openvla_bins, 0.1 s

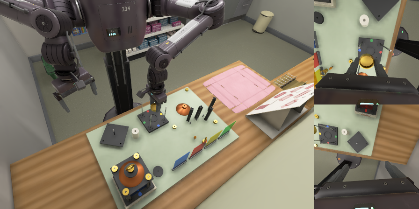R -293 -17 627, -5 63 78, -66 56 -50, 110. L -11 9 824, -6 62 78, -55 -67 50, 45. Base. Camera 818, 6 -62 -78

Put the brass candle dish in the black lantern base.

128 128 128 128 128 128 255 126 136 145 128 128 128 96 128 128 128
